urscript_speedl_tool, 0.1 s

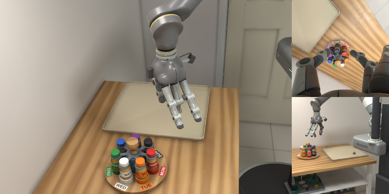R 24 617 847, -1 100 1, 45 1 -89, 60, tips 0 -42 176, 30 124 157, 0 41 178, -30 122 159. Camera 864, -5 57 82, 100 8 0

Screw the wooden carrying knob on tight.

speedl(in_tool([0.005, -0.002, -0.001, 0.00, 0.00, 0.00]), a=5)
rq_move(154)
set_thumb([0.000, 0.000, 0.000])
set_index([0.000, 0.000, 0.000])
set_middle([0.000, 0.000, 0.000])
set_ring([0.000, 0.000, 0.000])
